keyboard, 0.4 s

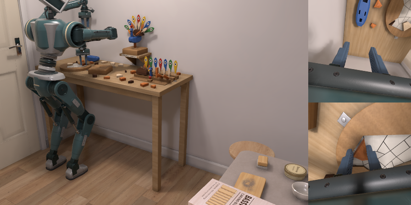R -593 597 2478, 0 100 0, -92 0 -38, 30. L -618 325 2779, 0 100 -1, -56 -1 -83, 45. Base. Camera 643, 0 36 93, 100 0 0

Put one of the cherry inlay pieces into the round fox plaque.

R> f9 s1 x3
